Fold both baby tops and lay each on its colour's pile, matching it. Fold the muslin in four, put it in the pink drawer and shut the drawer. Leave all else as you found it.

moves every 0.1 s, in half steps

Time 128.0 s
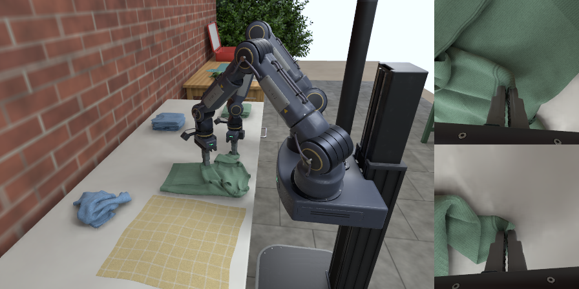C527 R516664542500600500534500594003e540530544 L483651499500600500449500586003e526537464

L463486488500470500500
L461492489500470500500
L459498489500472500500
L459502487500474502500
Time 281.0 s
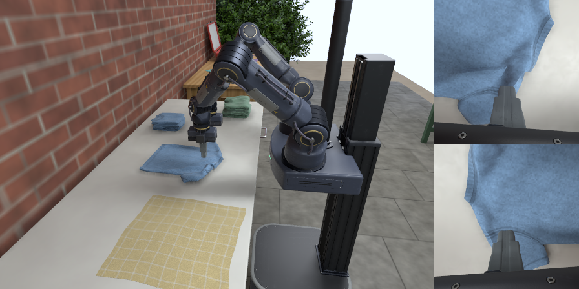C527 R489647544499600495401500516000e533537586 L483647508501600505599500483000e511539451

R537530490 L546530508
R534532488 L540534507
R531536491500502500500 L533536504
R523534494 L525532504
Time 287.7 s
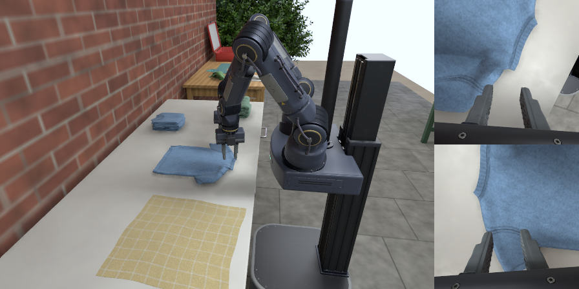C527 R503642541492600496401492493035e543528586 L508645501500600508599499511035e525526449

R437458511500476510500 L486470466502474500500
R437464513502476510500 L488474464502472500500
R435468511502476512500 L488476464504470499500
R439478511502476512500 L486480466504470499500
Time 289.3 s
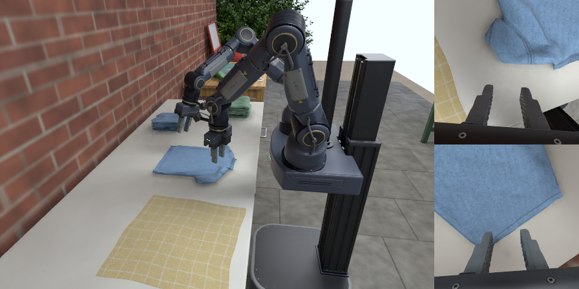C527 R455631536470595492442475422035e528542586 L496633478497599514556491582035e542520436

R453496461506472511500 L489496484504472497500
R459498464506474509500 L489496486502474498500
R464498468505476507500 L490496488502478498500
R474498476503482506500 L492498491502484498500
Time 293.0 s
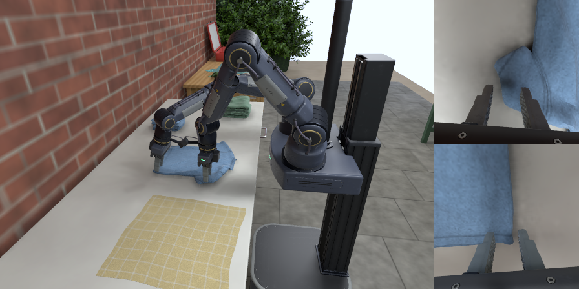C527 R432659505476597505482501402030e508580546 L486658484496600504522497598035e517532453

R499528504506502499500 L505526503506500501500
R499526504506502499500 L505524503506500501500
R501516504 L505514503504500499500
R502510500 L504508501
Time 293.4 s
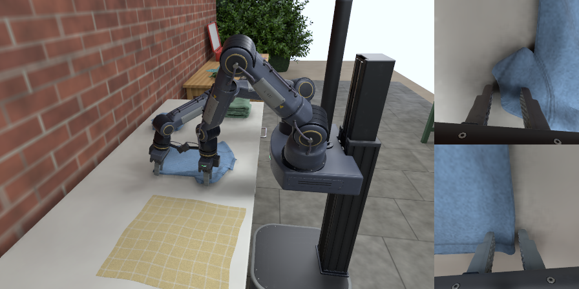C527 R432663505477597509480505402030e508585542 L486663484496600508522493597035e514535453

R502508502 L502504502
R502506502 L500504502
L500504502
hold
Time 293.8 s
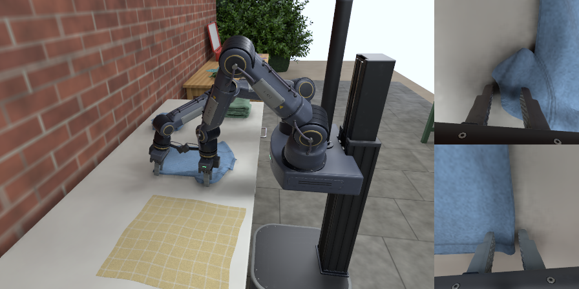C527 R432663505477597509480505402030e508586542 L486664484496600508522493597035e513536453

L502504502
hold
hold
R502504502
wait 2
R502504502500500500492 L502502502500500500492
R503504504 L503502504
R503504506 L503502506
R503504508 L504502510
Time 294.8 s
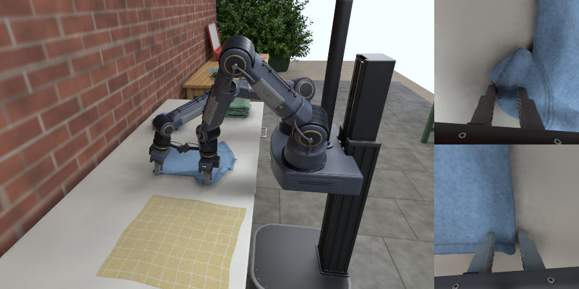C527 R432663506477597509480505402028e508586542 L486664485496600508522493597027e513536453

R504504510 L503502508500500500492
R505504507498500500492 L504502510
R504506510 L503504508500500500492
R503506508500500500494 L503502508
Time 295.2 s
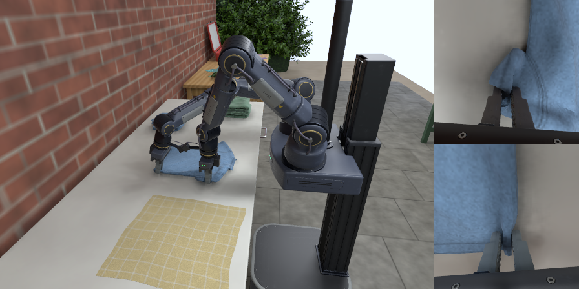C527 R432663507477597509480504402014e508585544 L486664487496600508522493597011e513536454

L503502506498500500495
R505504503500500498497 L503504506
L503504504500500500497
R503506504498500500497
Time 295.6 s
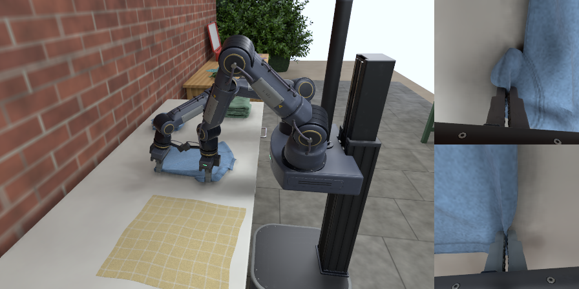C527 R432663507477597509480505402003e508584544 L486663487495600508522493597003e513535455

hold
R505506503500500500500
hold
hold
R503502504 L503496504
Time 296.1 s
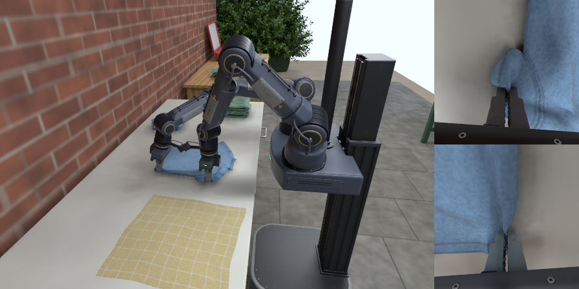C527 R432663507477597509480504402003e508584544 L486663487495600508522493597003e513536455

R503498506496500501500 L503488508498500500500
R506494509494500501500 L504478513496500501500
R506488511494500501500 L507470519496500501500
R506486511492500501500 L508470523496498501500
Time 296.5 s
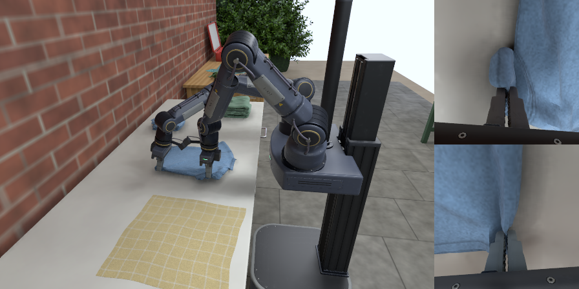C527 R433662509477597506480501402003e508581548 L487659490495600506522495597003e516533457

R504484511490500502500 L506472523496498501500
R504486513490500502500 L506474525496498501500
R504488511490500502500 L507476527494498499500
R504490513490500502500 L507478529494500501500
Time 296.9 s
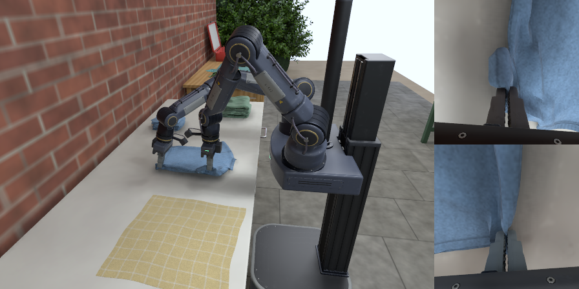C527 R433659511475597499480494402003e508577555 L488653496495600502521499598003e519530461

R502488514488498502500 L507480531494500501500
R505490515488498502500 L509484531494498501500
R505492515488500502500 L510488533494498501500
R505496515486500502500 L508492535494498501500
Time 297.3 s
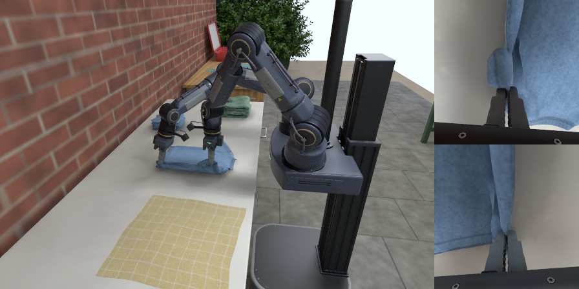C527 R433658514474596490481485403003e508574563 L489651502494600498520503598003e521528467

R505498515486500502500 L508496535494498501500
R505500515488500502500 L508502533494498501500
R505498515488500502500 L507504531494500501500
R505502515488500502500 L508508533494500501500
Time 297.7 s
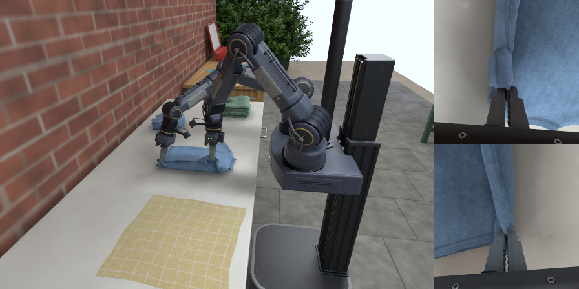C527 R434658517473595483481477404003e509573571 L490651509494600494519507598003e521529475

R504504513488500502500 L510514533494498501500
R504506513488500502500 L509518531494498501500
R504506513489500504500 L509520527
R506508511490498502500 L506520525496500503500
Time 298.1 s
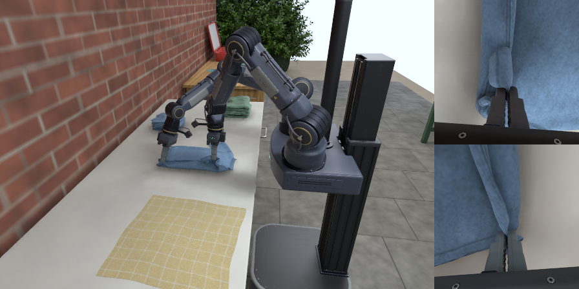C527 R434660521471592474482468407003e510574578 L492655516493599490518511598003e520532483

R504508510492498501500 L506524523496498501500
R504510510492500501500 L505524519496498501500
R503508506494500501500 L504522513
R503506504496500501500 L504516510498500502500
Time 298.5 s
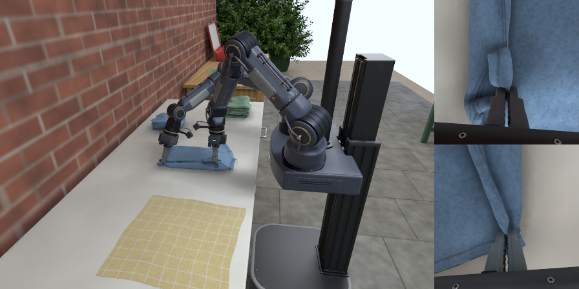C527 R435661522471591470483464408003e510576582 L493660520493599487517514598003e519536490

R502506502496500501500 L503512506
hold
hold
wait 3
L502500498
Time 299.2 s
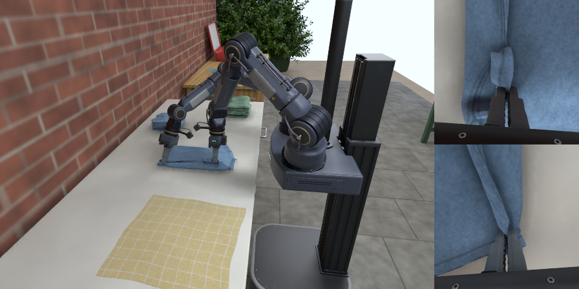C527 R435662523470590468483462409003e510577583 L493661520492599487517514598003e519537492

hold
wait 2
R502498502502500500529 L502498500500500500527
R502494502 L502496500
R505492503 L503496504
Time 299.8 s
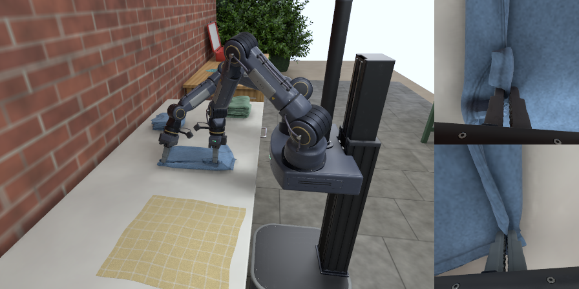C527 R435662523471590468482462409003e510577583 L493661520493599487517514598013e519537492

R505492505 L503494508
R504494511 L505494515
R505494515 L505496519
R506496521 L506498525
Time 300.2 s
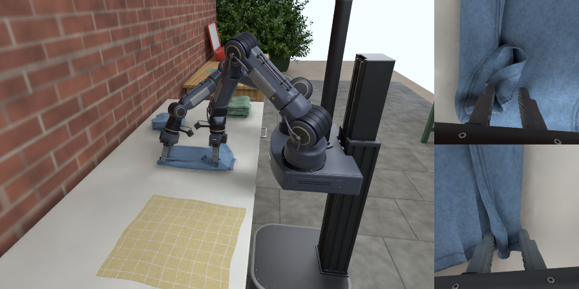C527 R435661525471590468482462409032e511576585 L493660523493599487517514598030e520537493

R504496524 L505498530
R506494523 L507496531
R506490521 L507492531
R506480521 L507482529
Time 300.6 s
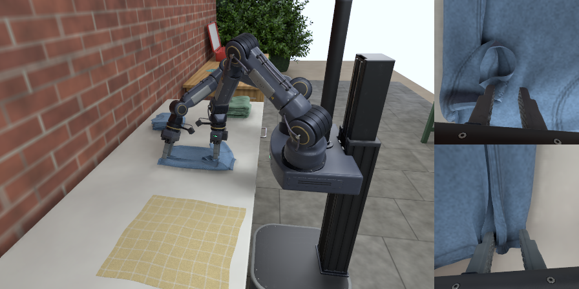C527 R436660530471590468482462409032e513574589 L494660530493599487517514598030e521538497

R506470523 L506472525e501496496
R510466525500508498500 L501470508502500500500e499490484
R513468528499516494500 L496474487504500499500e500484474
R519464539499522492500 L491468473506500501500e501478459
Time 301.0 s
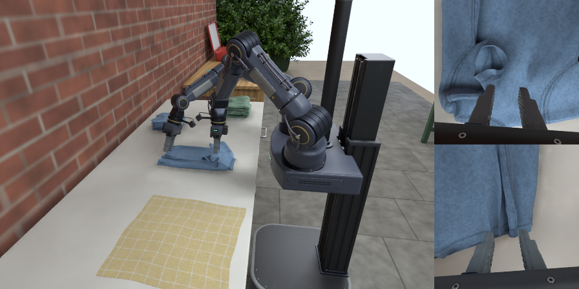C527 R437654535470590469479462410032e516569593 L495655533493599488517513598030e522535494

R523456549498528490500 L488464468509500503500
R527452552498532488500 L486460466509500503500
R529456552500534486500 L486462464508500501500
R530460554500534486500 L486464464508500501500
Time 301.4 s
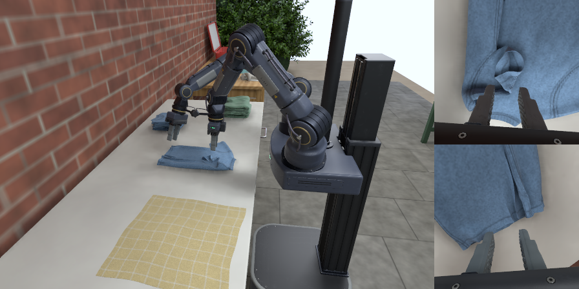C527 R443644547472593475454464419032e522559597 L491646525491599494517507598030e523530483

R529464550498532488500 L484468468509500503500
R531468549498534486500 L483470470511500502500
R532472545498534488500 L485474472509502503500
R534476547498534488500 L483476470509502503500
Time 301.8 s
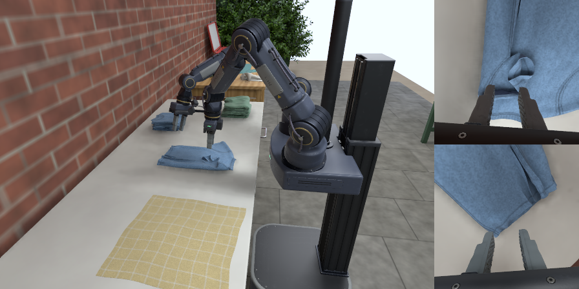C527 R449637558475595481432468434032e529551600 L488640519490599501517501598030e525526472

R537480548496532489500 L481476473507500503500
R539482550494534491500 L481476471507500503500
R541482552494534491500e536478522 L481476471507500503500
R543482551496534490500e538478522 L478478469507500505500
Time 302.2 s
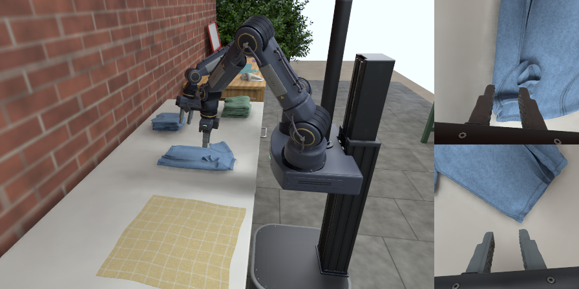C527 R457633569477596483416472454032e537544605 L483635513488599506518496598030e527524464

R543484547496534490500 L477480473507502505500
R544486541494534491500 L476482476507502503500
R545488539494534489500 L474484478509500503500
R544490529494534489500 L475486484509500505500
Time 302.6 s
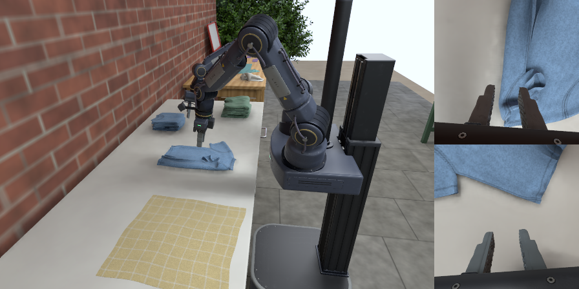C527 R465631577479597485406476475032e545539607 L479632508486598511519492598030e528523457

R543492523496534490500 L476488488507502505500
R541494511496534490500 L477492494505502503500
R541496503496534490500 L474496500505500503500
R542500495498534490500 L469498511505500503500
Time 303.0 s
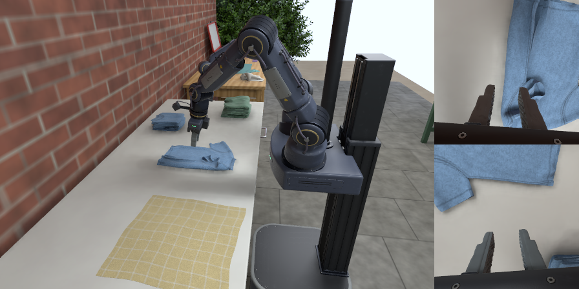C527 R473630582483598486401483501032e551534607 L473630506483597516520488597030e527524454

R543502493500534490500 L467498520505500503500
R547504492498534490500 L464500526503500504500
R549506492498534490500 L461500533503500504500
R549508492500534490500 L460498541503500504500
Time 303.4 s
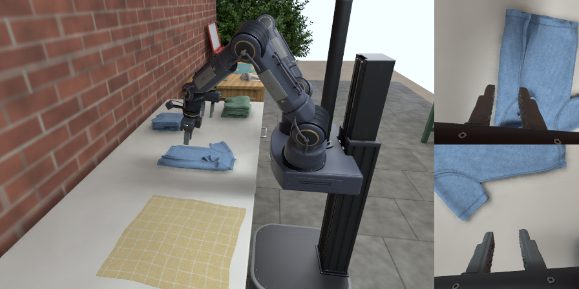C527 R484631580487599489405491529032e555530603 L464630512481596519520485597030e522527458

R547508490500534490500 L459498546503500506500
R545510490500534490500 L459498548
R539510493498534490500 L461500547503502504500
R531510493498534490500 L466500549503502504500
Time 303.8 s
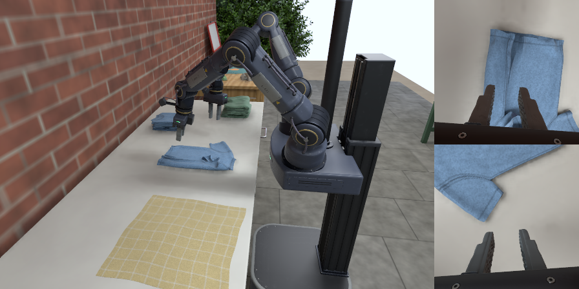C527 R492633579492599492413497549032e557526601 L456630520479596520520485597030e516532464

R523512494501534492500 L470500548501500504500
R517514493501534494500 L473502545
R511514492501536494500 L476508547496498503500
R506516489501536494500 L478516548494498501500
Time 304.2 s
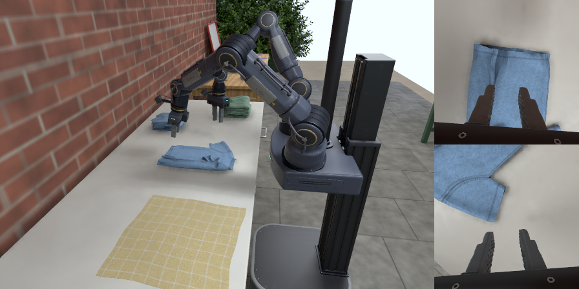C527 R497636577496600494431502573032e556526598 L449631532477595519521486597030e512537473

R506518485499536496500 L482522550494498501500
R505522483499536496500 L483530552494498501500
R505522483501534496500 L485532553494498501500
R503522481501532496500 L488532551494498501500
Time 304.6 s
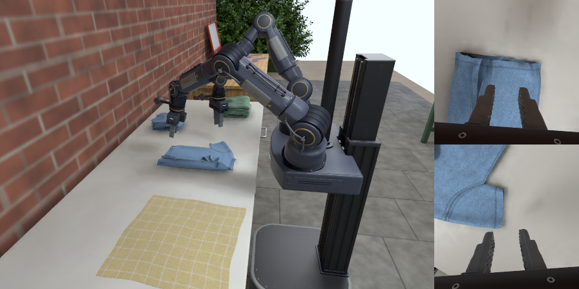C527 R497641574498600495453503588032e551527595 L445637543477596514519490598030e508546485

R501518484501528496500 L491528544494498501500
R502514487500520498500 L496522535
R501510492500512500500 L498514523498500502500
R503504493500508500500 L500504510
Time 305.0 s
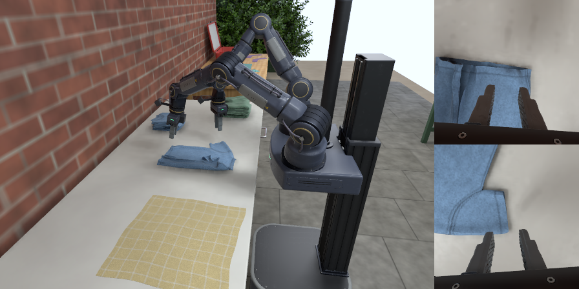C527 R497644572499600495467504594032e548528592 L443642551476597511519493598030e507553494

R501500496 L500500502
R502498498500500500500 L500498498500500500500
hold
hold
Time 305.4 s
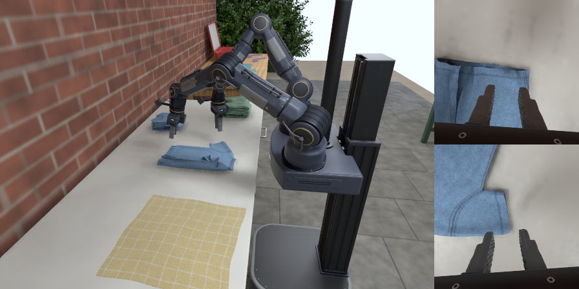C527 R497645572499600495469504595032e547528592 L443643552476597511519494598030e507553495

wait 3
R500498498 L501496496
hold
L502498498
hold
hold
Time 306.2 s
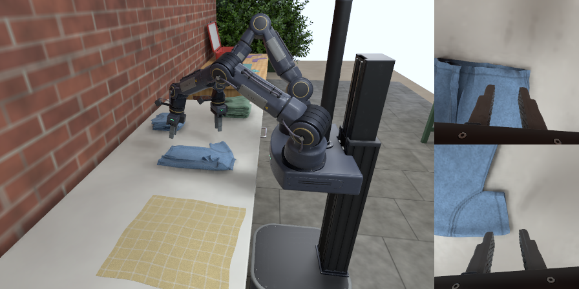C527 R497645571499600495469504595032e547528592 L443643552476597511519494598030e507553494

R501502496 L503504508
R501508494500500498500 L503514518498500500500
R501516492 L502524526494498499500
R501524492500500498500 L503532530492498499500
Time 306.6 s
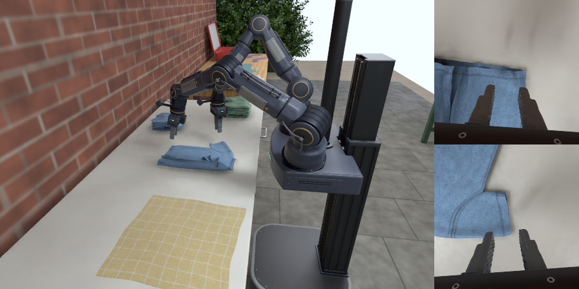C527 R497647571500600495469505595032e545529592 L443645555476597509518496598030e507557498

R503530491 L503536530494498501500
R503532491500500498500 L502538526494498501500
R503534491500498498500 L501538518492498501500
R501532494500498498500 L500534514492498501500
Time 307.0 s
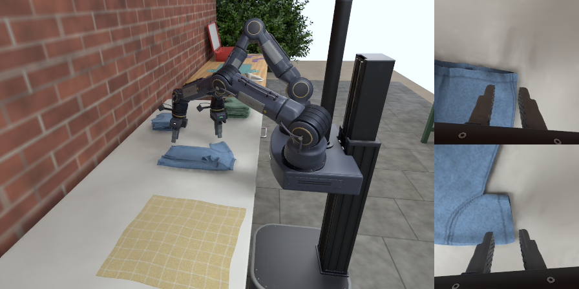C527 R497653569501600495469505595032e540533591 L443653560477597504517500599030e507567506

R501526494500498498500 L501526508494498501500
R501518496500498498500 L501518504496498503500
R502508498
R502502498
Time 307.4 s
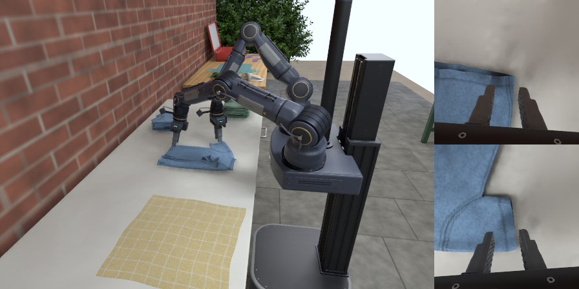C527 R497658569503600494467506594032e537535591 L443658562475597499515505599030e508572510

L502498498500500500500
hold
hold
R502500500 L502500498
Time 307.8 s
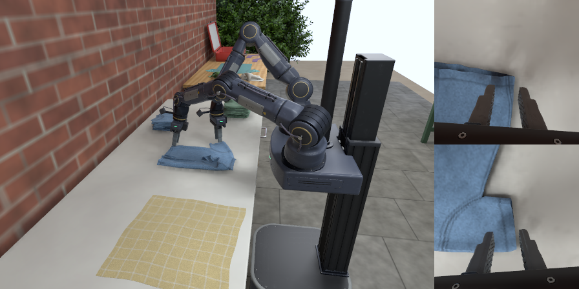C527 R497658569503600494467506594032e536535591 L443658562475597499515505599030e508572510

R502508500 L502508500
R502516502 L500516500
R500520502 L498522500
R502522502 L498522500
